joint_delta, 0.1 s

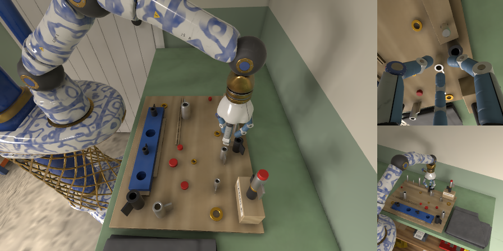R joints 9 46 -5 69 4 66 38, 621 -119 951, -1 0 -100, 62 -79 0, 28, tips 0 -22 147, 19 11 147, -19 11 147. Torso joints 535. Base. Camera 532 -466 1402, -6 64 -76, 100 4 -4

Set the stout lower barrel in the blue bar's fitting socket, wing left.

R492556495407506532534501t500501500i500500500m500500500 B500500500
